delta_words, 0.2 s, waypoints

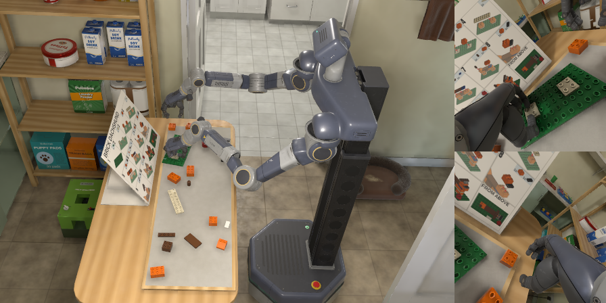R -201 1334 1706, 0 100 0, -100 0 3, 41, tips 15 19 125, 24 75 126, 6 75 125, -10 40 66, -21 39 60. L -173 1377 1464, -4 100 1, 97 4 -24, 8, tips 18 -31 105, 18 -63 107, 7 -45 63, -10 -43 56, -22 -42 51. Base. Camera 2253, 3 67 74, 100 -4 0

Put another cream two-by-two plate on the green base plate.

R left 3 near 20 tipaway 0t500500500i500500500m500501500r500500500l500500499 L left 1 down 1 tipnear 1 tipright 1 close 1t500500501i500501500m500500500r500500500l501500500 B500500500
